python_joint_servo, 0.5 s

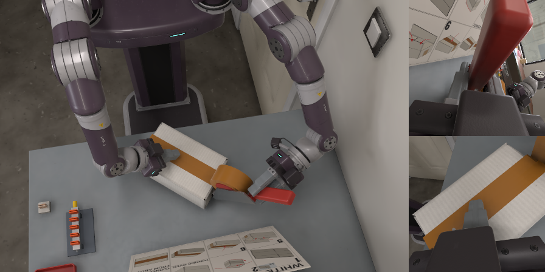R joints -5 63 14 82 -118 -57 25, 445 9 112, -23 72 -66, 95 30 0, 0. L joints 24 71 15 57 -97 -73 90, 621 206 185, 45 -84 -30, -43 -51 75, 27. Torso joints 801. Base. Camera 895 4 1205, -41 9 -91, 18 98 1
right.servo_j([-0.081, 1.103, 0.236, 1.428, -2.062, -0.990, 0.436])
right.gripper.move(0.000)
left.servo_j([0.416, 1.247, 0.258, 0.995, -1.697, -1.276, 1.571])
left.gripper.move(0.027)
torso.move(0.801)
base.move(0.000, 0.000, 0.000)

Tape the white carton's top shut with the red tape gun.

right.servo_j([-0.088, 1.116, 0.238, 1.421, -2.064, -0.973, 0.440])
left.servo_j([0.371, 0.978, 0.395, 1.241, -1.606, -1.157, 1.277])
left.gripper.move(0.000)
torso.move(0.800)
